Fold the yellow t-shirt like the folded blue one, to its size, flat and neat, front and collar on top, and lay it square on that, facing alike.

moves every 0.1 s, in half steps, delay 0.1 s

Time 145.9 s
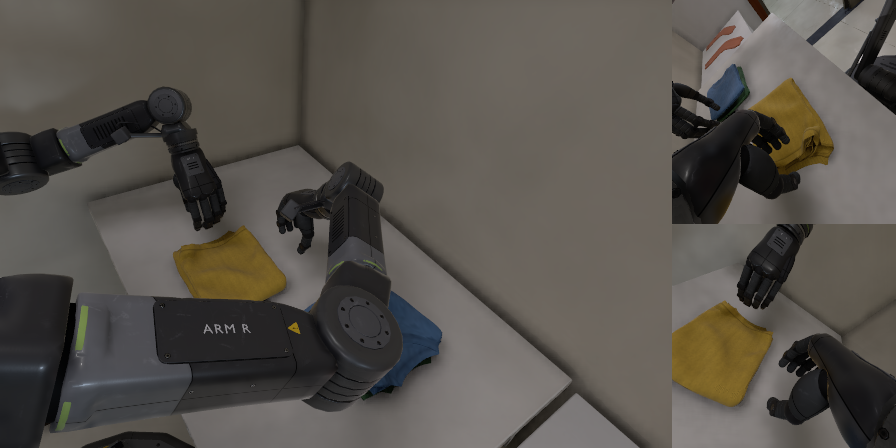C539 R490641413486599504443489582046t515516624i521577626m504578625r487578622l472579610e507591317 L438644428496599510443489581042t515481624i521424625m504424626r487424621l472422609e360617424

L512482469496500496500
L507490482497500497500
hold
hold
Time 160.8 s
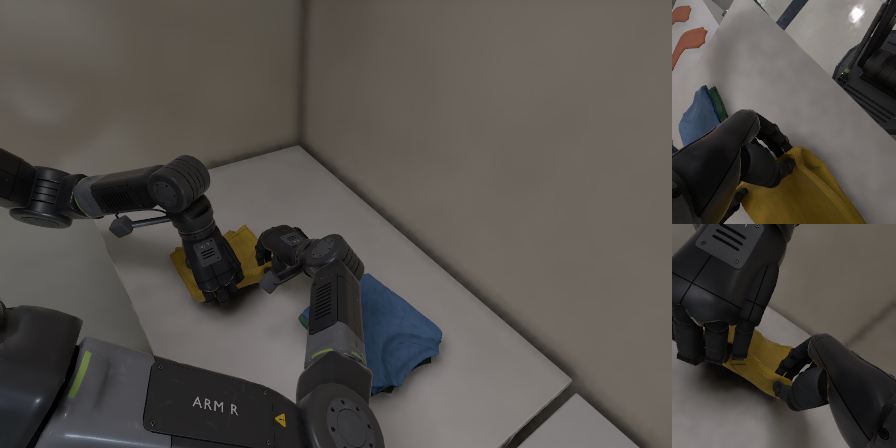C539 R478652404471592526447462576004t516539623i521558625m504559625r487554622l473555609e504606299 L453653389490592538447462576004t515461623i521443625m504442625r487446622l472444609e379625411

Rt500510497 Lr500502500l501501500
Lt501494498
R497494500m501497499e506490503 L499494501t501493498i499505499
R496490501499500499500i500492498l500499500e507488504 L497490503499500499500
R496486504m500496499r500499500 L496488504
R494486506499500499500 L493486504499500499500t501492497i500506498m500503499l500501500
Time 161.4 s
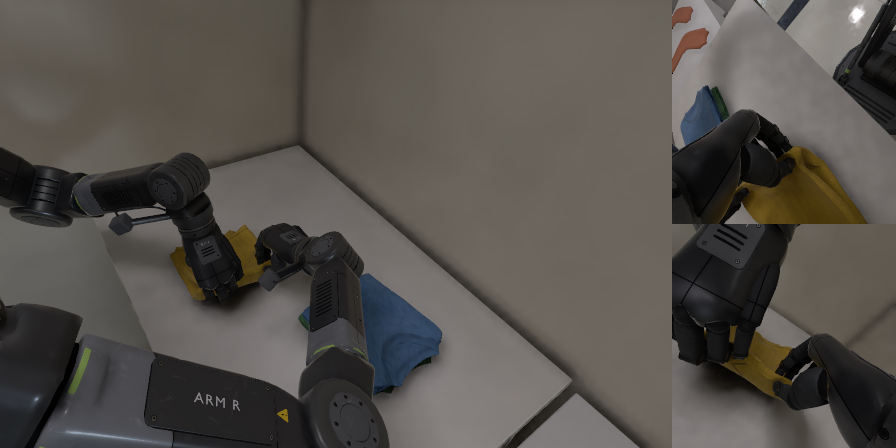C539 R477651404472593525447463576004t516539624i521558626m504559625r487553622l472555609e505604299 L453651389490592538446463576003t515461623i521442625m504442625r487447622l473445609e378624411

R493480507497500497500 L491480506497500497500
R493478507t500509497r500499500l500499500 L491478508496500499500t501491497i500507498
R491474508497500497500t499507498i500494498 L491476508494500497500
R491474508497500497500t499506498m500498499 L493472510496500496500
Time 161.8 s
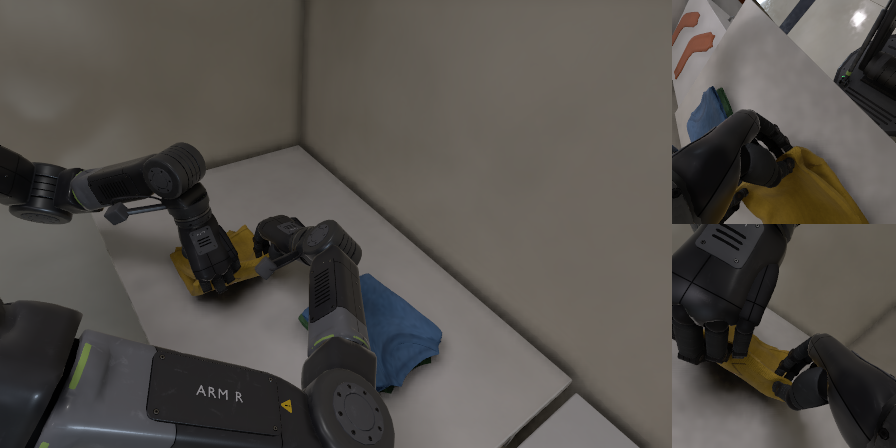C539 R476647405473593523447465577004t516539624i521558626m504558625r487552622l472554609e506602301 L452647391492593535446466577003t515461623i521443625m504443625r487447622l473446609e377623413

R490466510497498497500t499505498i499495498 L491468511496500496500r500501500
R490466510494498497500t499505499i499496499 L490466513493500496500
R491464511494500497500t499504499 L489464511493500496500
R491462511496500496500t499506499 L490462513493500496500
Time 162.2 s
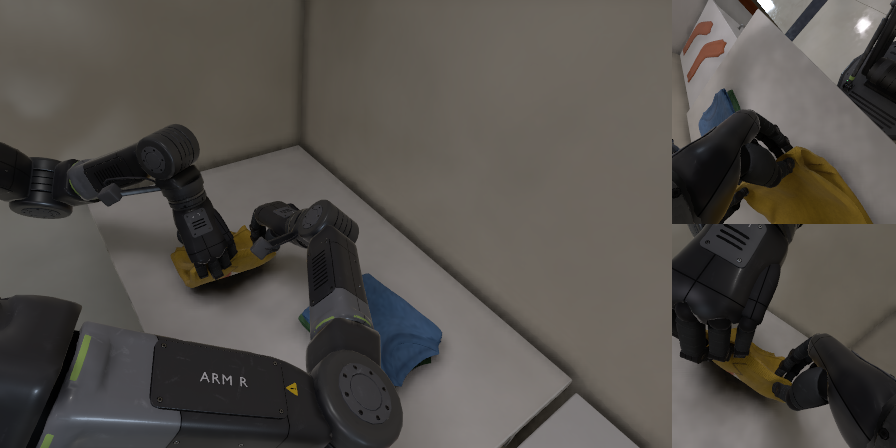C539 R475641408475595520445469578005t516538624i521557626m504558625r487552622l472554609e508598304 L450641393495595531445472578003t515461623i521443625m504443625r487447622l473446609e376622416

R490460510496500496500t499505499r500499500 L491462511492500494500e494486520
R490460510494500494500t499504499 L491462508492500494500e490480530
R491462508493500496500t499503499l500499500 L491462508492500494500e490480527
R491460508494500497500i500497499m500498500 L491462508492500494500
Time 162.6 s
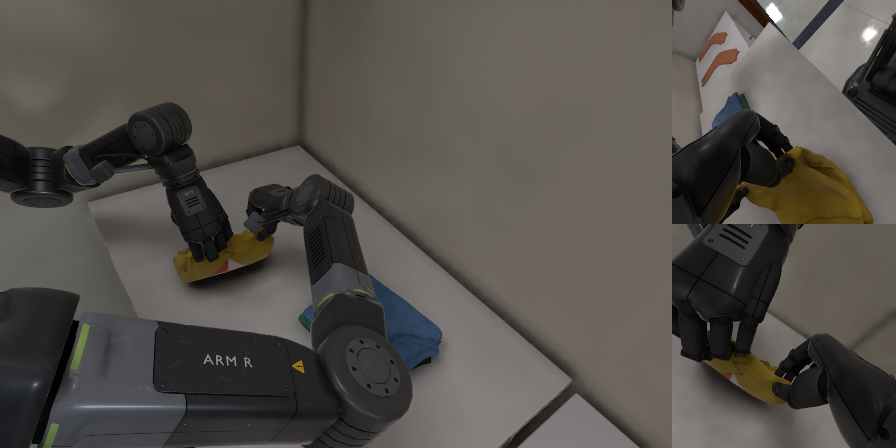C539 R473633410478596516445474579005t516537625i521557626m504558625r487552622l472553609e509592308 L449633395499597525444478580003t515461623i521443625m504443625r487447622l473446609e374619421

R491462508494500497500t499503499e508468520 L491462508492500494500
R493462510496500496500t499503499 L494460508490500493500
R494460508494500494500r500499500 L494460508490500493500
R494460508493500496500t499503499 L494462508490500493500
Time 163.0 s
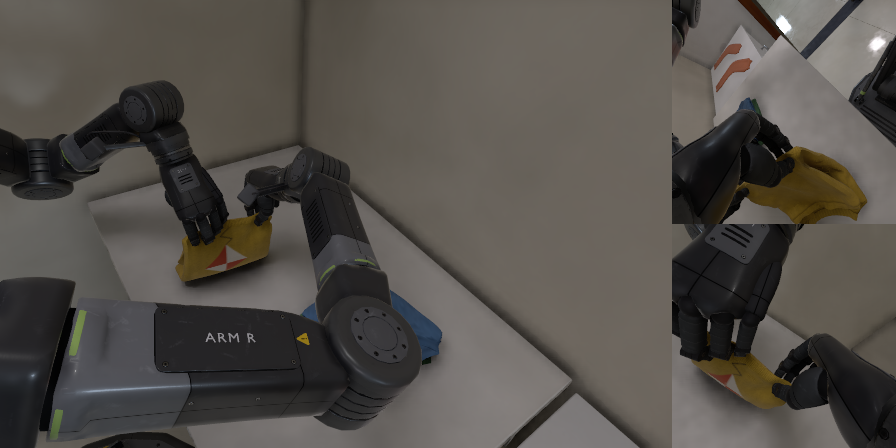C539 R472626412481597512444479580005t516537625i521557626m503557626r487551622l472553609e511586312 L448626397504598519443487581003t515461623i521443625m504443625r487447622l473446609e373617423

R494460508493500496500 L494462508490500493500
R494460508494500494500 L494462508489500491500
R496462507496500496500m501499500 L496462507489500491500e490488515
R496464504496500496500 L496464504490500493500e487478524
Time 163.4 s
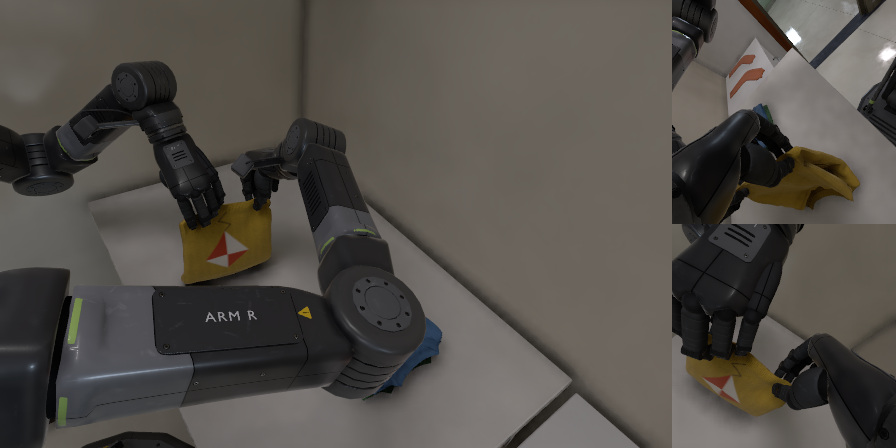C539 R471618414484598508443484581005t516537625i521557626m504557626r487551622l472553609e511581316 L447618398510599511443497582003t515461623i521443625m504443625r487447622l473446609e372615425

R497476503 L497478503e491482520
R499490499499500499500t500503499
R500498497 L499498499
hold
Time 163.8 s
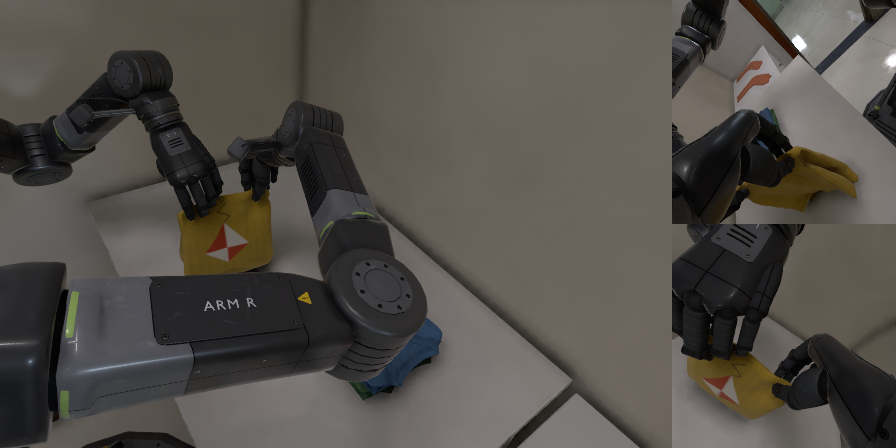C539 R471615414485599507443486581005t516537625i521557626m504557626r487551622l472553609e511579318 L447615399511599508443499582003t515461623i521443625m504443625r487447622l473446609e370613427

hold
hold
hold
L500500497
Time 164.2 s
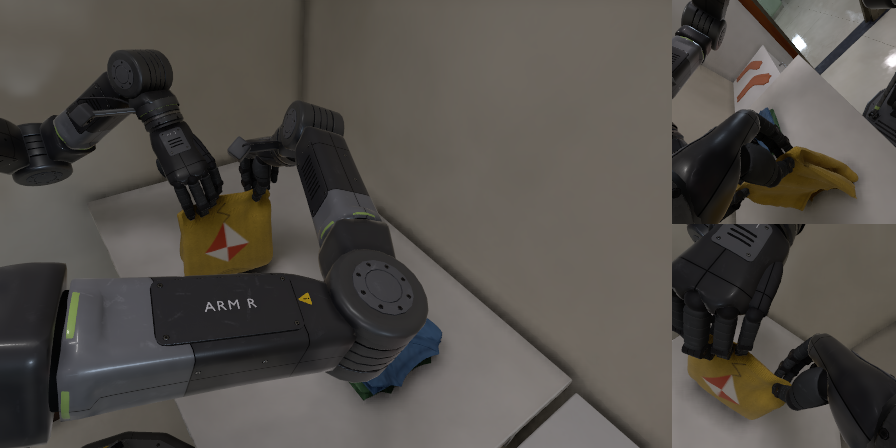C539 R471615414485599507443486581005t516537625i521557626m504557626r487551622l472553609e511579318 L447615399511599509443499582003t515461623i521443625m504443625r487447622l473446609e371613427

hold
hold
hold
hold
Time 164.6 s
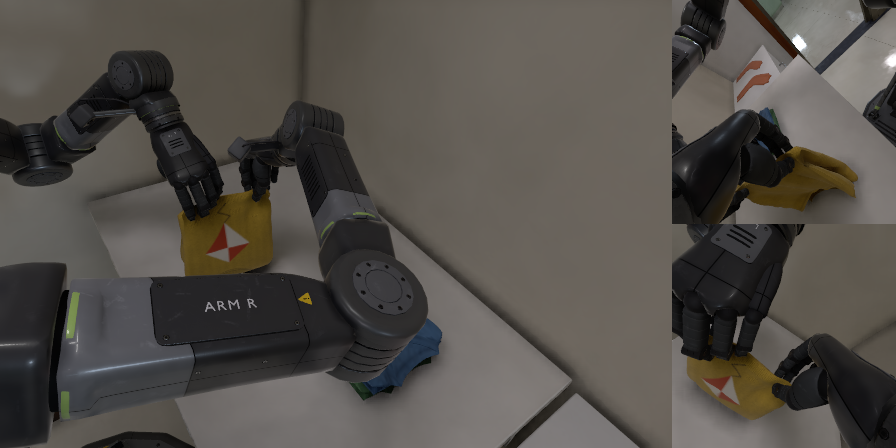C539 R471615414485599507443486581005t516537625i521557626m504557626r487551622l472553609e511579318 L447615399511599509443499582003t515461623i521443625m504443625r487447622l473446609e371613427

hold
hold
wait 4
R501492499 L500492497499500499500
R501486499499500499500 L503486497496500496500
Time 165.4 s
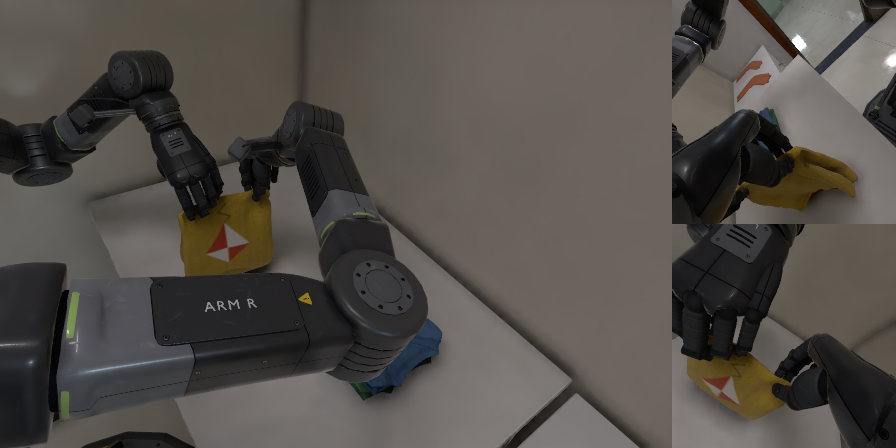C539 R471615414485599507443486581005t516537625i521557626m504557626r487551622l472553609e512579318 L447615399511599508443500582003t515461623i521443625m504443625r487447622l473446609e371613427

R504480499497500497500 L504480496493498496500
R507476496496498499500i500498500 L506476494493498496500
R509470494496498499500 L509470494492500494500
R510464493496500496500 L513464493490500493500
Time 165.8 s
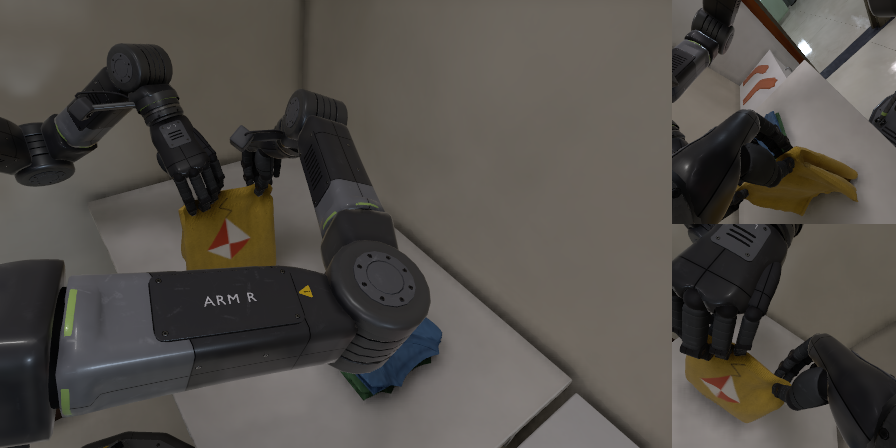C539 R473610414486599504443489581005t516537625i521557626m504557626r487551622l472553609e512576319 L449611398515599503442506581003t515461623i521443625m504443625r487447622l473446609e372612427

R511464492494500494500 L514462492490500493500
R516464490 L514466489490498493500
R516466490494498497500 L514468489490498493500t501492498
R517468489494498497500 L516470487493500493500
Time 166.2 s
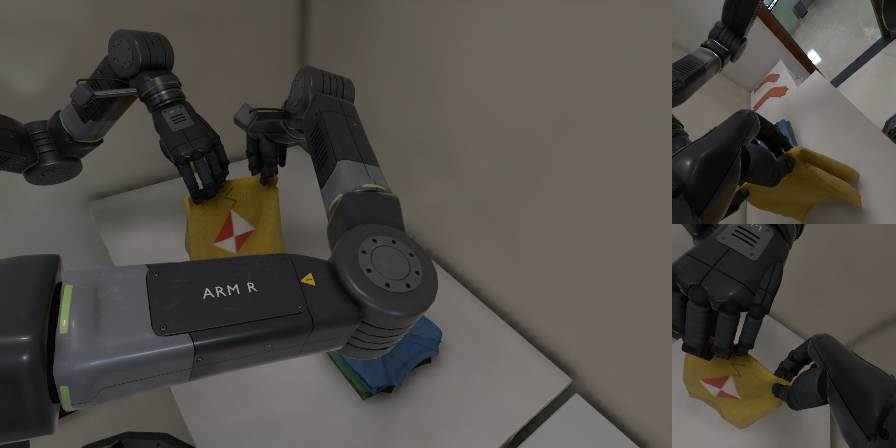C539 R476603412489599500442493581005t516537625i521556626m504557626r487551622l472553609e513571319 L452604396520598496442515580003t515460623i521443626m504443625r487447622l473446609e376611427

R516472487 L518472487494500494500
R517476486497500497500 L517478486493498496500r500501499l500501500
R517480486497500497500 L518480485493498496500t501494498i499506498
R517484486497498497500e504482496 L518482485496500496500t501495498
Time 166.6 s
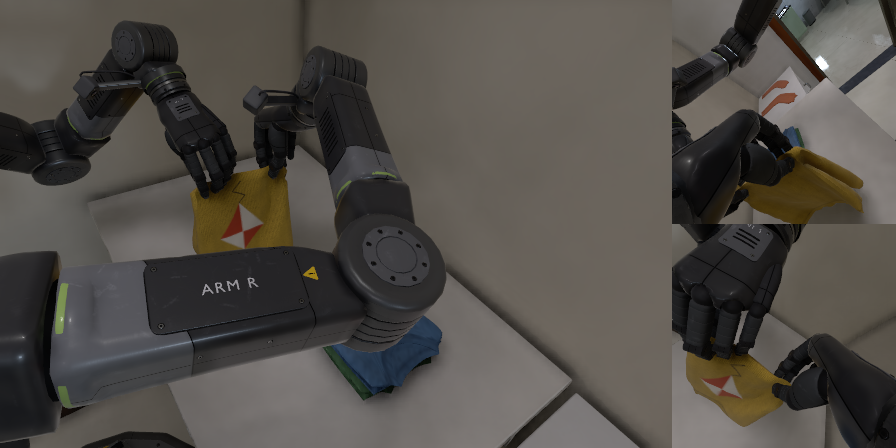C539 R480599409491600498442496581005t516537625i521556626m504557626r487551622l472553609e514568318 L457599393523597491442521579003t515460624i521443626m504443625r487448621l473447609e380611427

R518484485 L520484483497500497500t501496499i499505499m501502500
R520486483499500499500 L520486480497500497500
R521486482499500499500 L521488479497498497500m500502500
R523486480497498497500 L521488479496498496500t500496499r501501500l500501500
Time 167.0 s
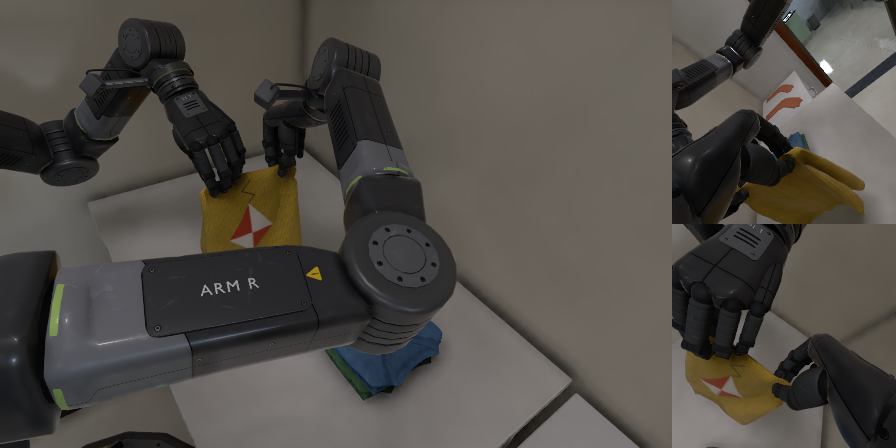C539 R485596406492600497441498581005t516537625i521556626m504557626r487551622l472553609e515565315 L461596390525596489442524578003t515461624i521443626m504443625r487448621l473447609e385610425

R524488479 L523488478t500497500i500504499
R523490478 L523490478497500497500t500498500i500503499r500502500
R523490478 L524490476l500501500
R523492478497500500500 L524492476499498499500i500503499r500502500
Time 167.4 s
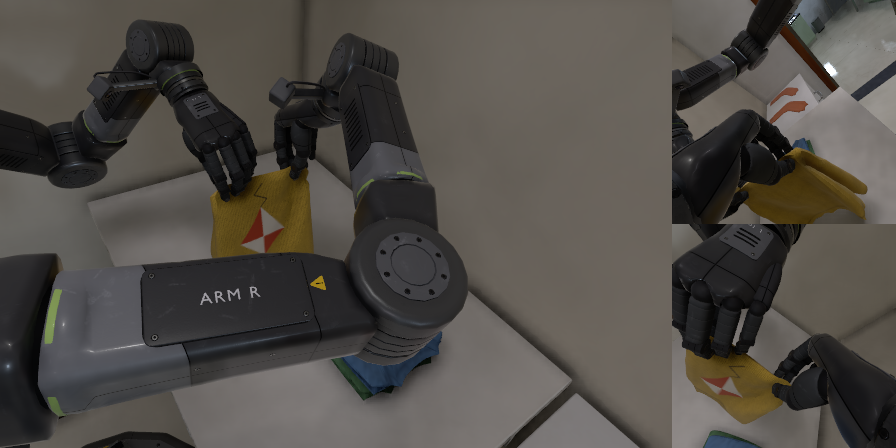C539 R490594402493600496440499580005t516537625i521556626m504557626r487551622l472553609e516565312 L467595385527596487442526577004t515463625i521444626m504444625r487450621l472448609e390609423

R520494480 L521494479499498499500l500501500
R516496485 L517496483e513494499
R511496486 L511496486t501498499e506490506
R507498490500498500500 L507498490e501488510
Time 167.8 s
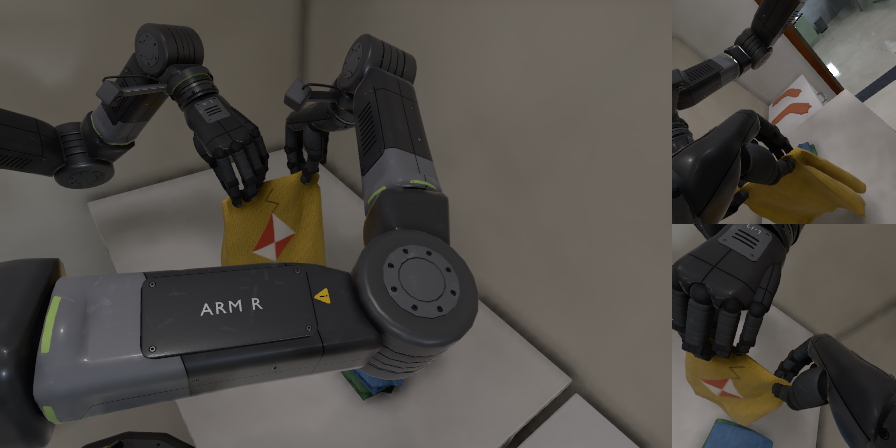C539 R494594398493600494440500580005t516537625i521556626m504557626r487551622l472553609e517565309 L471594381527595487442527577004t515463625i521444626m504444625r488451621l472449609e393608423

L501498496
R499498499
hold
hold
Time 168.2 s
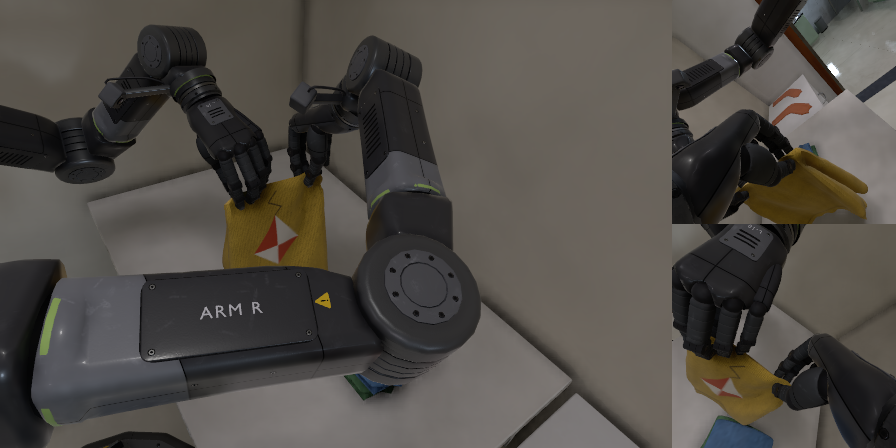C539 R495594398493600494440500580005t516537625i521556626m504557626r487551622l472553609e517565308 L471594381527595487442527577004t515463624i521444626m504444625r488451621l472449609e393607424

Lt500498500
hold
hold
hold
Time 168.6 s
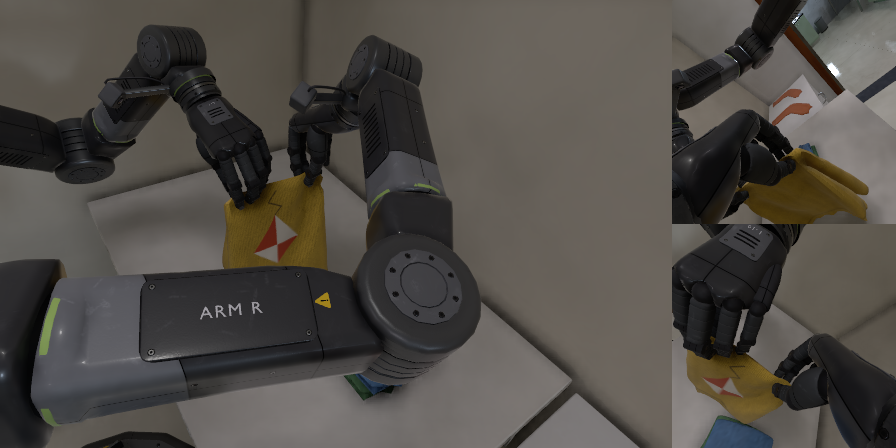C539 R495594398493600494440500580005t516537625i521556626m504557626r487551622l472553609e517565308 L471594381527595487442527577004t515464625i521444626m504444625r488451621l472449609e393607424

hold
hold
hold
hold
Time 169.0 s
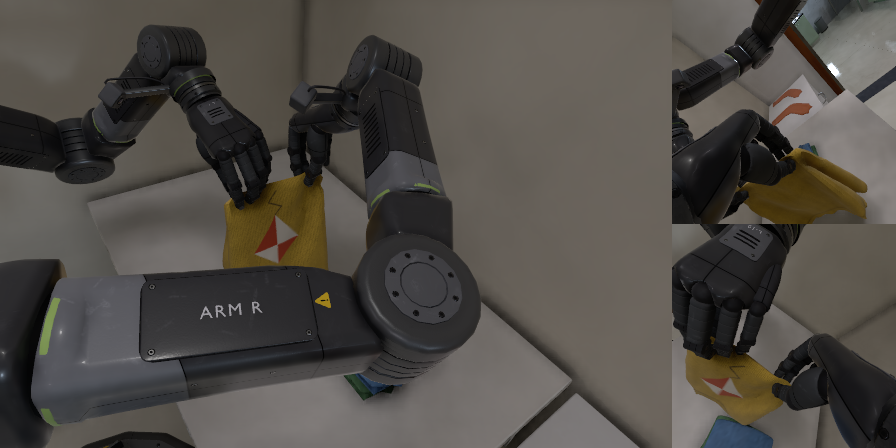C539 R495594398493600494440500580005t516537625i521556626m504557626r487551622l472553609e517565308 L471594381527595487442527577004t515464625i521444626m504444625r488451621l472449609e393607424

hold
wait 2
B501498500
B505489501
B511476503
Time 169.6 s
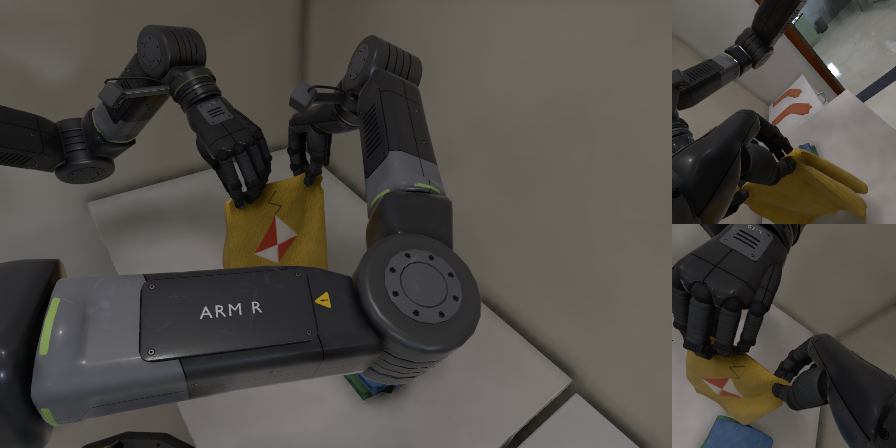C539 R495594398493600494440500580005t516537625i521556626m504557626r487551622l472553609e519565308 L472594381527595487442527577004t515464625i521444626m504444625r488451621l472449609e395607423

B517463504
Lm500501500 B522453504
B525448505
B526447506
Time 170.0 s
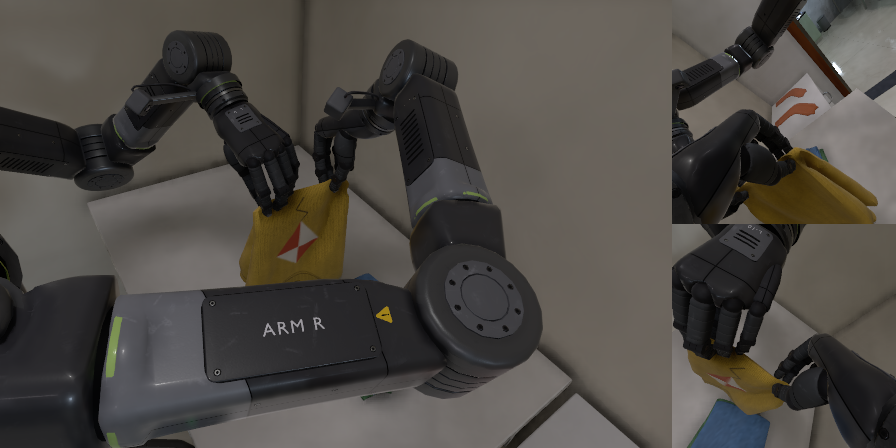C539 R511594392493600494439500579005t516537625i521556626m504557626r487551622l472553609e538565302 L488594375527595487441527576004t515464625i521444626m504445625r488451621l472449609e413607416

B524451505
B520459504
B514471503
B507484502
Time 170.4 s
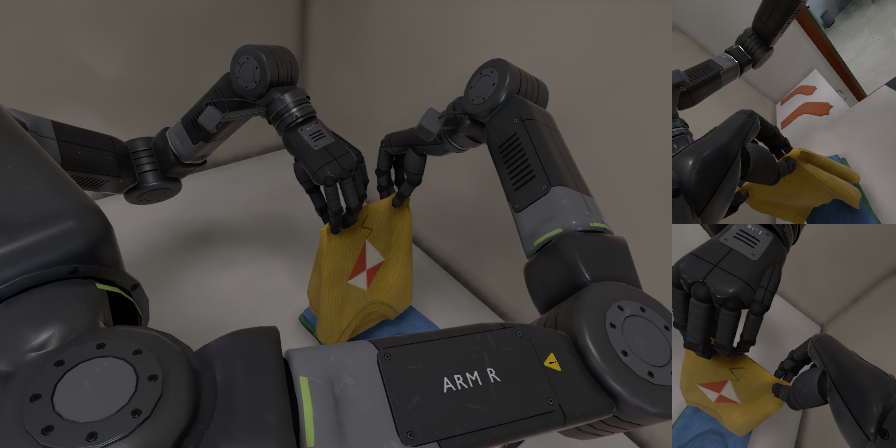C539 R532594387492600494438500578005t516537625i521556626m504557626r487551622l472553609e557565298 L509594369527595488440527575004t515464625i521444626m504445625r488451621l472449609e429607410

L490496501
hold
hold
hold
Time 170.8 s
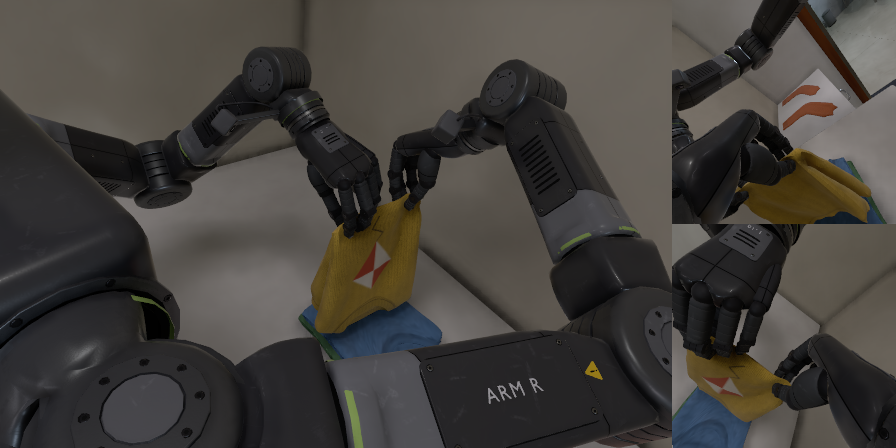C539 R532593387493600494437500578005t516537625i521556626m504557626r487551622l472553609e558565298 L509594369528595488440527575004t515464625i521444626m504445625r488451621l472449609e430607410

hold
hold
hold
hold
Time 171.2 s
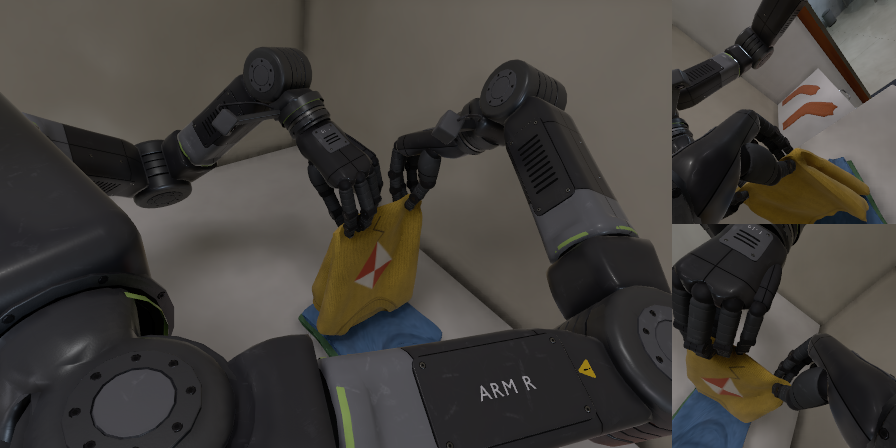C539 R533594386493600494437500578005t516537625i521556626m504557626r487551622l472553609e558565298 L511594369527595488440527575004t515464625i521444626m504445625r488451621l472449609e431607410

hold
hold
hold
hold
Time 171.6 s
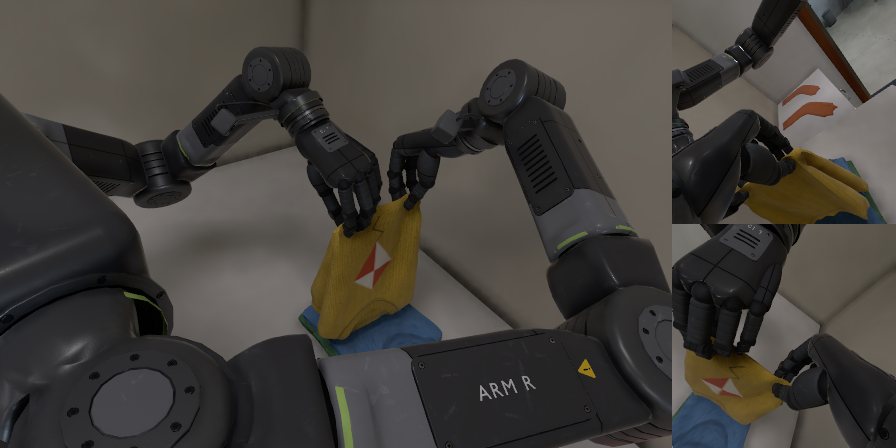C539 R533594386493600494437500578005t516537625i521556626m504557626r487551622l472553609e558565298 L510594369528595488440527575004t515464625i521444626m504445625r488451621l472449609e431607410

hold
hold
hold
hold
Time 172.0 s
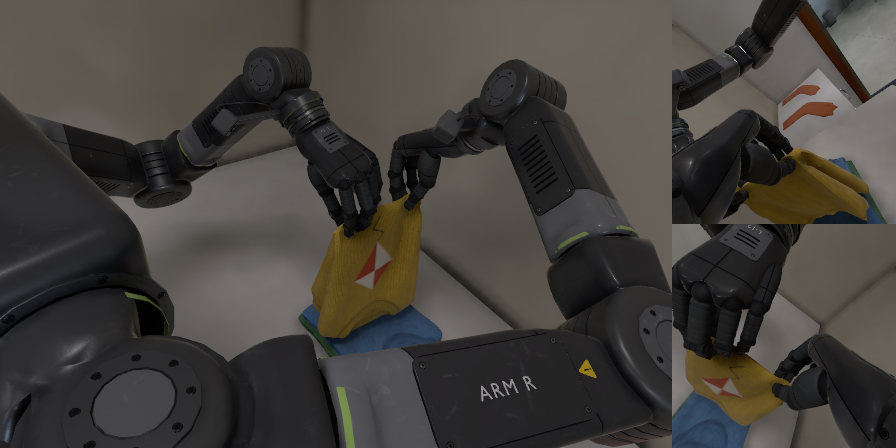C539 R533594386493600494437500578005t516537625i521556626m504557626r487551622l472553609e558565298 L510594369527595488440527575004t515464625i521444626m504445625r488451621l472449609e431607410

hold
hold
hold
hold
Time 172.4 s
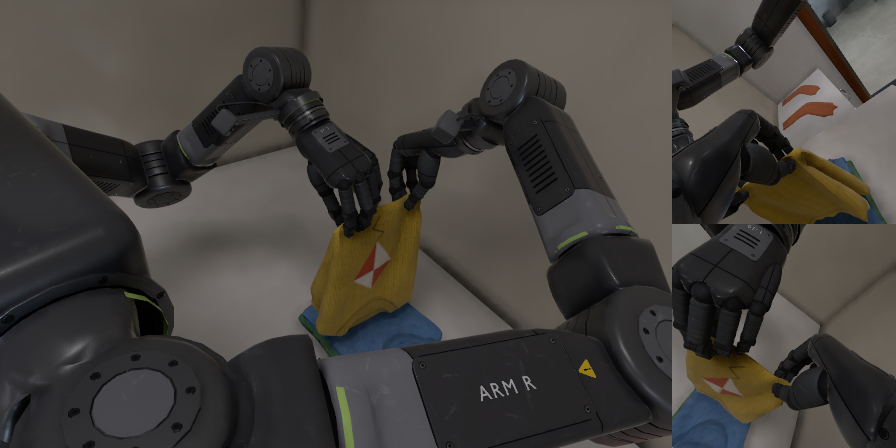C539 R533594386493600494437500578005t516537625i521556626m504557626r487551622l472553609e558565298 L510594369527595488440527575004t515464625i521444626m504445625r488451621l472449609e431607410

hold
hold
hold
hold
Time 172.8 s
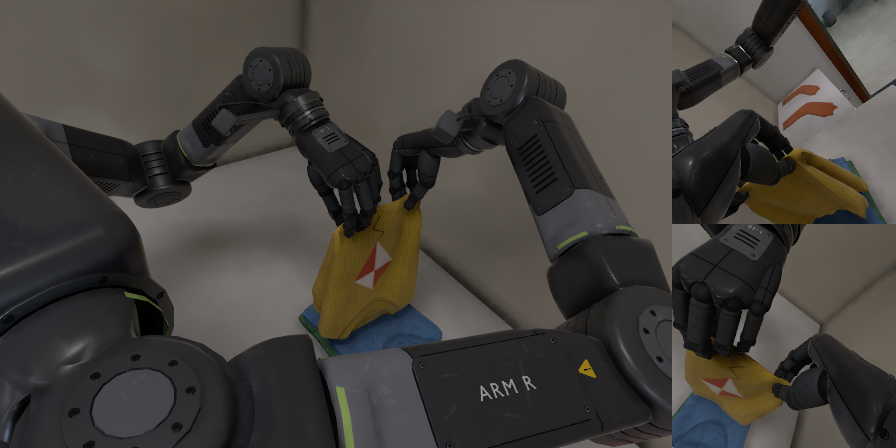C539 R533594386493600494437500578005t516537625i521556626m504557626r487551622l472553609e558565298 L510594369528595488440527575004t515464625i521444626m504445625r488451621l472449609e431607410

hold
R500498497 L500498497
R504498496 L506498494
R510496493500498500500 L509496492499498499500
